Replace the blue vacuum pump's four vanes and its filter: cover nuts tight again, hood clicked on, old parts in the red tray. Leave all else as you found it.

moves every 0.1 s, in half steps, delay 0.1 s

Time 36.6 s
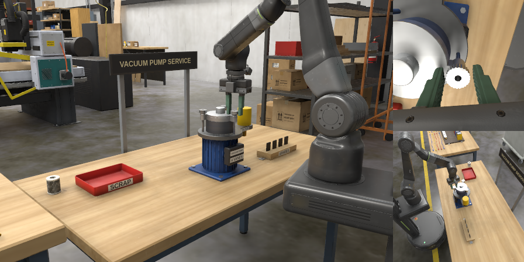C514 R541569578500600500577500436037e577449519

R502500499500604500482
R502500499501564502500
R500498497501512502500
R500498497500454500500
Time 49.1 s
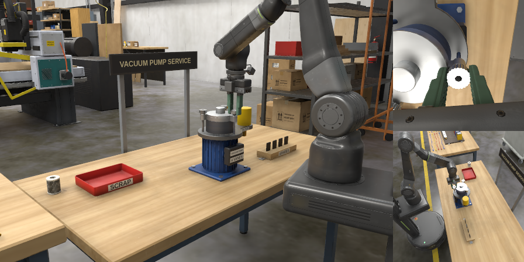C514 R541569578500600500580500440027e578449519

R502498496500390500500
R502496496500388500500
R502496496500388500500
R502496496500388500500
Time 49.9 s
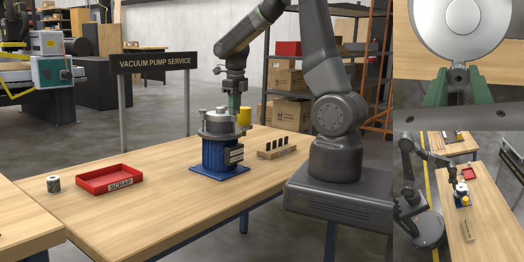C514 R541569578500600500552501585027e578449519

R503494498500388500500
R503494498500388500500
R503494498500388500500
R503494498500388500500
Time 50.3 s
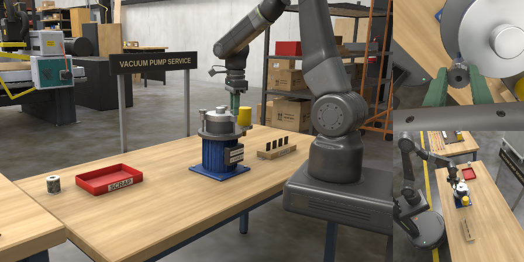C514 R541569578500600500472500596027e578449519

R503494498500388500500
R503494498500390500500
R503492498500390500500
R503492498500388500500
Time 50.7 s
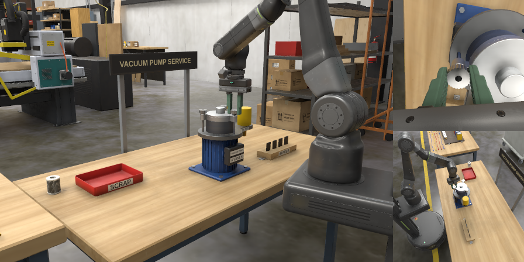C514 R541569578500600500410500544027e578449519

R502492499500388500500
R502498499500388500500
R500500500500396500500
R502498499500436500500
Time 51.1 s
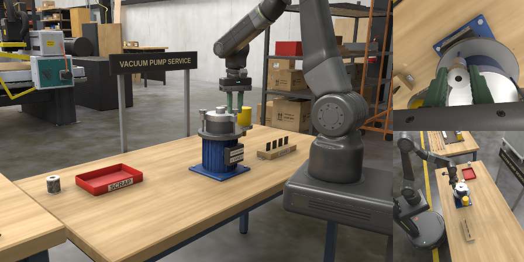C514 R541568578501600500407501463027e578449519

R502498499500476500500
hold
hold
R498474497500508500500
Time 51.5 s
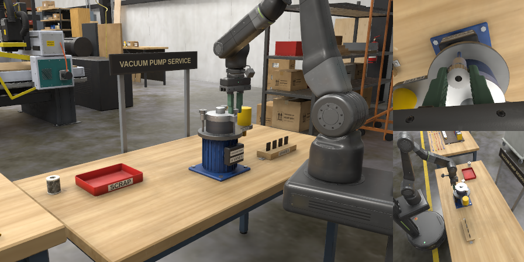C514 R541568578501600500416501446027e578449519

R490452493500516500500
R467458479500530500500
R443482467500546500500
R423514460500566500500
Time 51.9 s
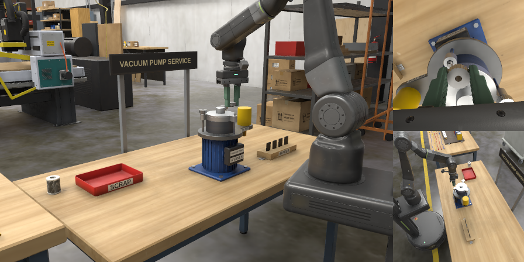C514 R536561575501600500408501461027e580447515

R416540457501580502500
R419558458501588502500
R426564460500592503500
R435568463498592501500
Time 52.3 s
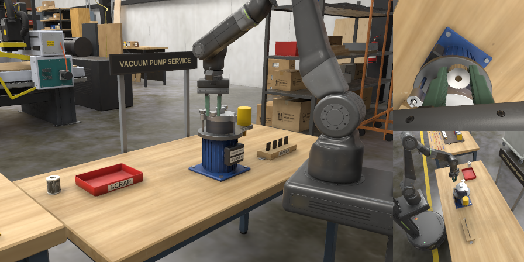C514 R518570567501600500402501520027e569451516

R442572468500592500500
R447576472501594502500
R453580473501594502500
R458584476501592502500
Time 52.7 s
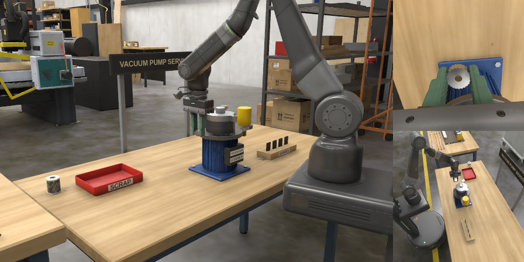C514 R506586560501600500437500578027e554458518

R462590479500592500500
R469598481498590501500
R474602485500586503500
R483598490501574502500
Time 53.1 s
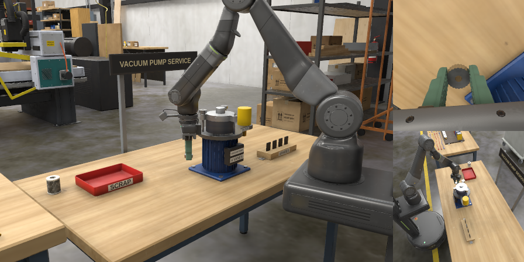C514 R497607556500600499500501600027e538470521

R491586494500558500500
R498562497500536500500
R500540497501518502500
R502528499
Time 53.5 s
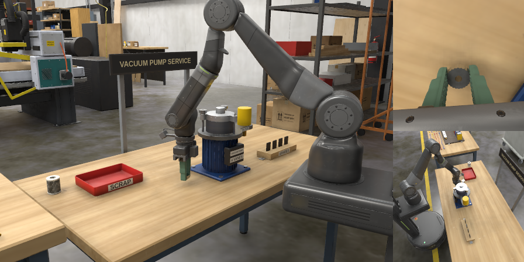C514 R495624555500600500536500593027e526482525

R503526500500502500519
R503516500
hold
hold
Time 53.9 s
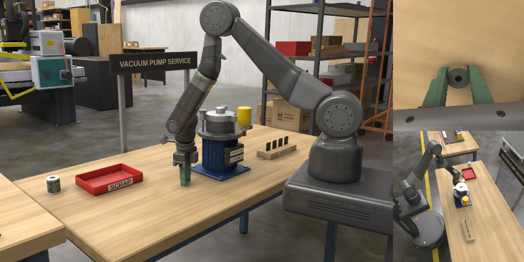C514 R495629555500600500538500592037e523486526

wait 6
R500496500
hold
hold
hold
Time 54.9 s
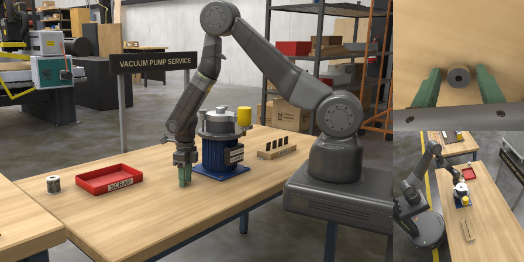C514 R495628555500600500538500593046e523486526

R503476500500504500500
R503450500500510500500
R503428500500526500500
R503416500500546500500
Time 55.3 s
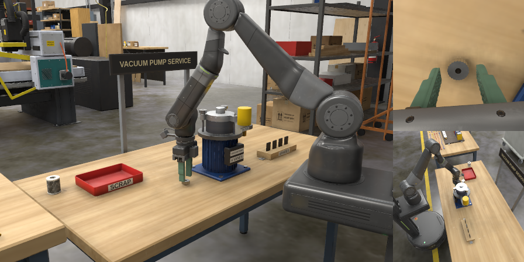C514 R495622555500600500543500590046e526482525

R504402505500562500500
R506394508500574500500
R510394510500582500500
R512398513500588500500
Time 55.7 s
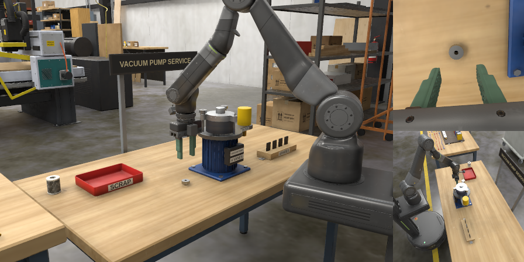C514 R496600556500600500581500559046e538469521

R514402519500590500500
R517406523500588500500
R521410525500588500500
R523414531500590500500
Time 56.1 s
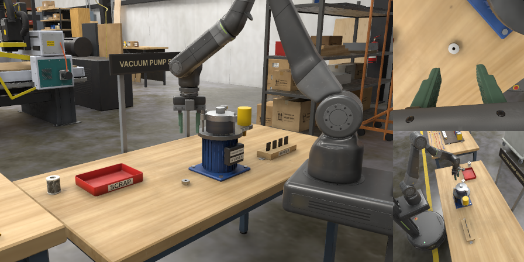C514 R499579560500600500600500497046e551459517

R527420537500590500500
R531426542500588500500
R537434547500588500500
R543442555500588500500
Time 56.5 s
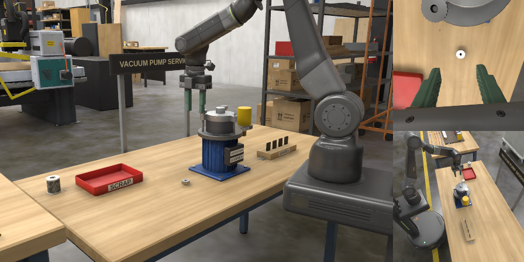C514 R505562569499600500576500435046e562454517

R549452563500588500500
R551464569502590499500
R556480576500590497500
R559494580500588500500
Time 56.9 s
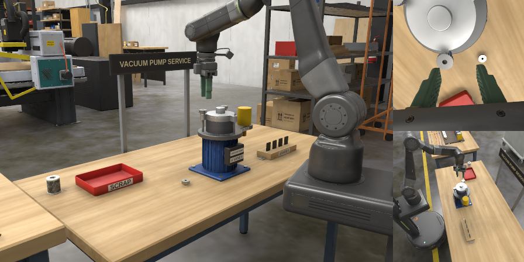C514 R516553583500600500519500402046e569452520

R562512584500584500500
R562526581502578499500
R553540572502568499500
R546546558502556499500
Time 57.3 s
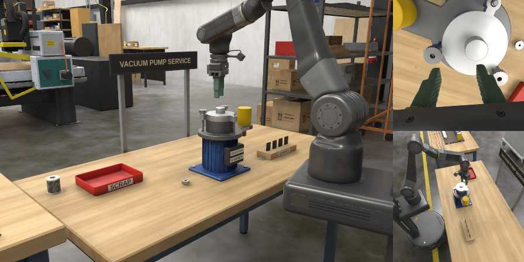C514 R529557601500600500459500409046e570454529

R528546534502536499500
R512538513501518502500
R503534500
R502528496502500499473
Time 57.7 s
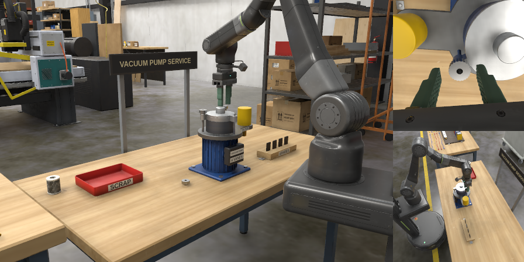C514 R534566608500600500439500421046e569458537

R500518497
hold
R500498497
hold
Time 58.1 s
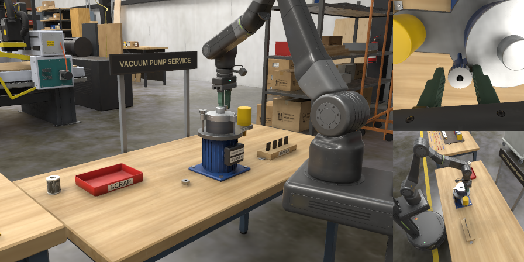C514 R533570608500600500439500421029e568459539

hold
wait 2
R502496499500454500500
R502496499500408500500
R503496500500390500500
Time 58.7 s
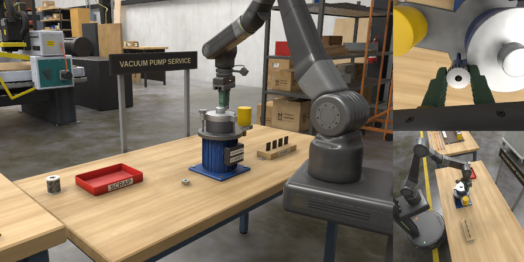C514 R533570608500600500458500409028e567459539

R503496500500388500500
R503496500500388500500
R503496500500386500500
R503496500500386500500
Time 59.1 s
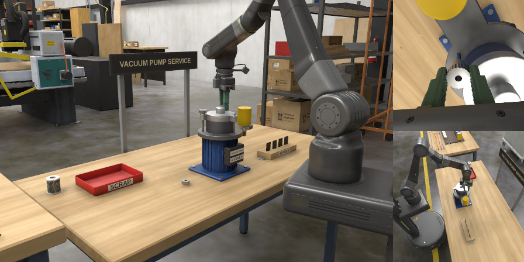C514 R533570608500600500539500408028e568459539

R503496500500388500500
R503496500500388500500
R503496500500388500500
R503496500500388500500
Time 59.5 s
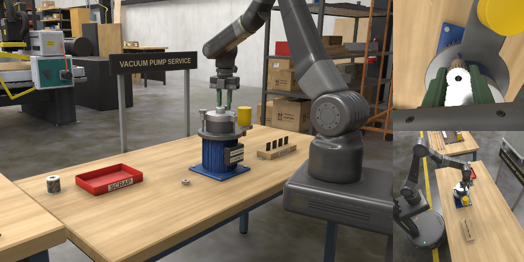C514 R533570608500600500594501467028e568459538

R503496500500386500500
R503496500500386500500
R503496500500388500500
R503496500500388500500
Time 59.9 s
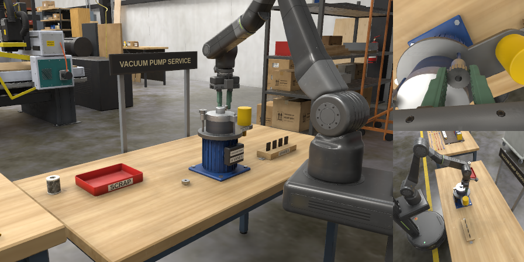C514 R533570608500600500588501547028e568459539

R503496500500388500500
R503496500500386500500
R503496500500386500500
R503496500500388500500
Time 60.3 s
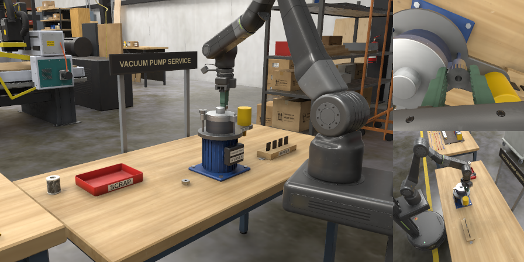C514 R533570608500600499524501597028e568459539

R503496500500388500500
R503496500500388500500
R502496499500388500500
R502496499500386500500
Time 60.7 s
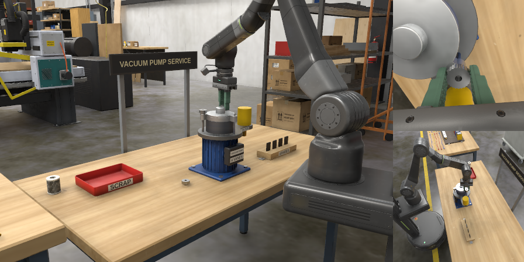C514 R533570608500600500445500584028e568459539

R503496500500386500500
R503496500500388500500
R503496500500388500500
R503496500500388500500
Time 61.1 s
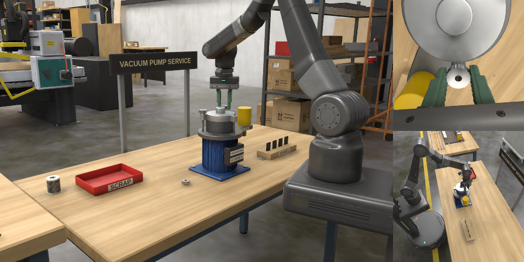C514 R533570608500600500401500515028e568459539

R503496500500396500510
R503496500500434500509
hold
hold
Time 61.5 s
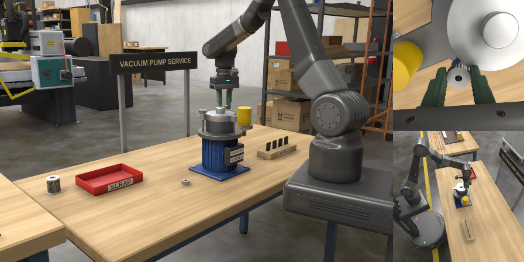C514 R534570608500600500410500456038e568459539

R500498497500500500500
hold
hold
hold
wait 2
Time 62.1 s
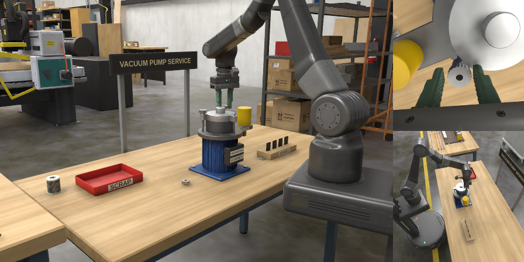C514 R534569608500600500410500456037e568459539

hold
hold
R500498497
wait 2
R502498496500546500500
R502498496500592500500
R500498497500610500500
R500498497500612500500
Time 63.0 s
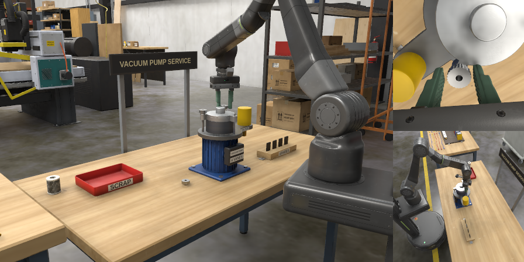C514 R534569608500600500401500488037e568459538

R500500497500612500500
R500498497502612499500
R502498499502612499500
R500498497500612500500
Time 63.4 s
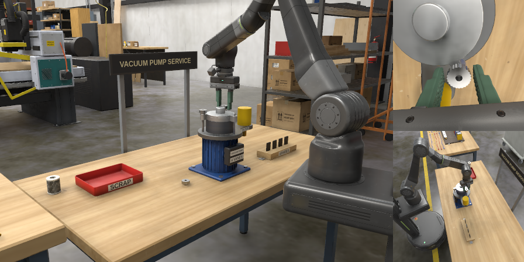C514 R534569608500600500425500566037e568459538

R500498497500612500500
R502498499500612500500
R502498499500610500500
R500500497500610500500
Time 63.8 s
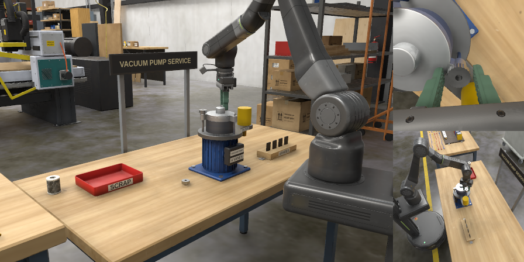C514 R534569608500600500498500600037e568459538

R500500497500612500500
R500498497500612500500
R502498499500612500500
R502498499500612500500
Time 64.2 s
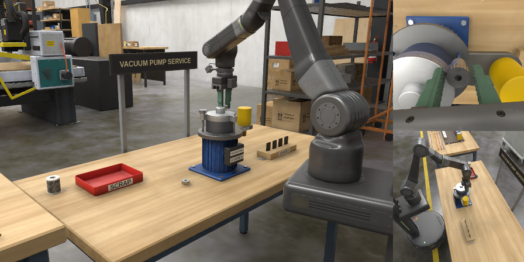C514 R534570608500600499573501569037e568459539

R500498497502612499500
R500498497502612499500
R500498497500612500500
R502498499501612502500
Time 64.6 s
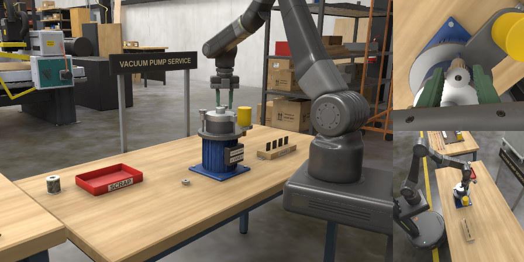C514 R534569608500600500600500492037e568459538

R502498499501610502500
R500498497500610500500
R500500497500612500500
R500500497500612500500
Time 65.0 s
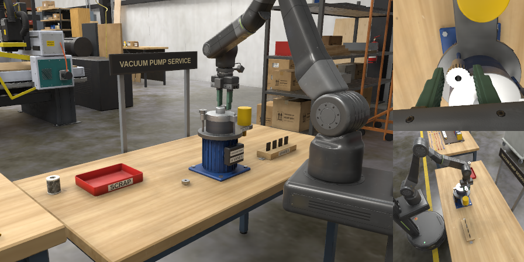C514 R534569608500600500561500421037e568459538

R502498496500612500500
R502498499500604500482
R502498499500564500500
R500498497500512500500
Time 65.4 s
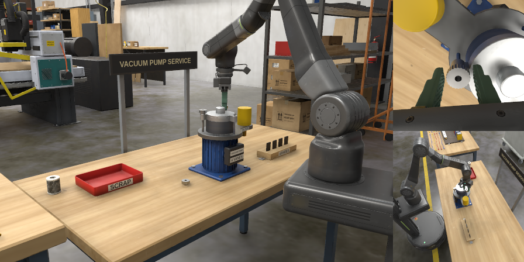C514 R534569608500600500484500401037e568459538

R500498497503454500500
R500498497501410502500
R500498497500392500492
R500498497500390500500
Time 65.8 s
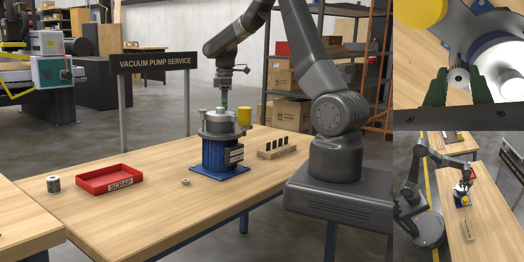C514 R534570608500600500509500400027e568459538

R500498497500390500500
R500498497500388500500
R500498497500388500500
R500498497500388500500
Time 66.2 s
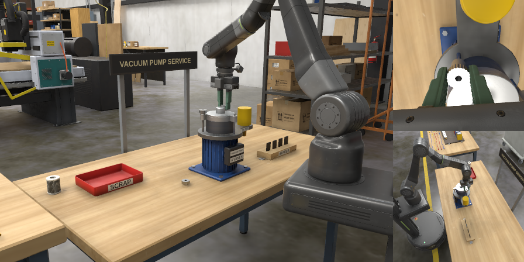C514 R534569608500600500579500439027e568459538

R502498496500388500500
R502498496500388500500
R502498496500390500500
R502498496500390500500
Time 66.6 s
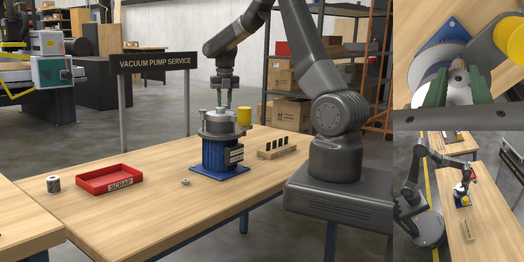C514 R533569608500600500598500518027e568459538

R502498496500388500500
R502498496500388500500
R502498496500388500500
R502498496500388500500
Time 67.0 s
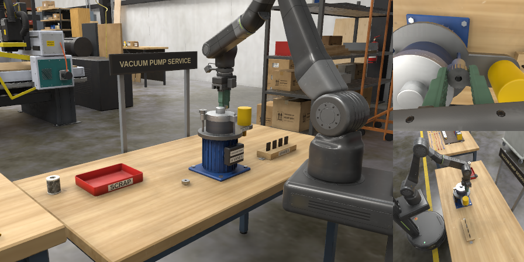C514 R533569608500600500553500585027e568459538

R503498498500388500500
R503498498500390500500
R503498498500390500500
R503498498500388500500
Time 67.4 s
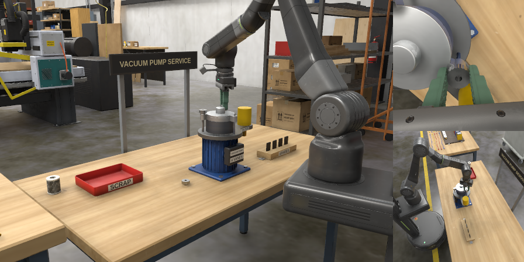C514 R533569608500600500473500596027e568459538

R503496498500388500500
R503496498500388500500
R503496498500388500500
R502496499500390500500
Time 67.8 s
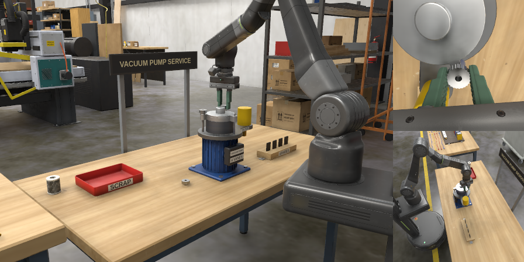C514 R533569608500600500410500544027e568459538

R502496499500390500500
R502496499500396500510
R502496499500434500500
R502498499500476500500
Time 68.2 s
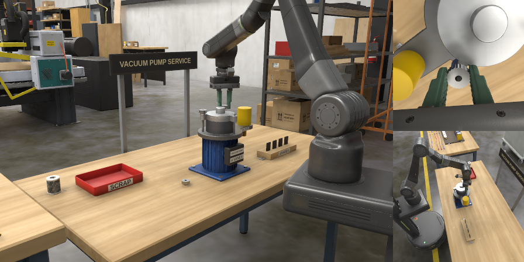C514 R533569608500600500406500466027e568459538

hold
hold
hold
hold
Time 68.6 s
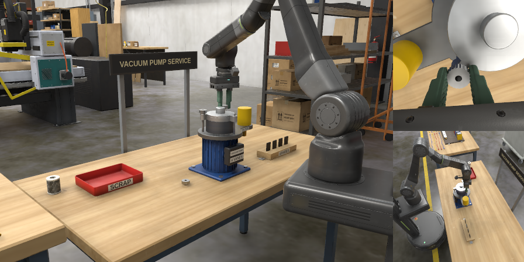C514 R534569608500600500410500456027e568459538

hold
hold
hold
R500498497500546500500
R500498497500592500500
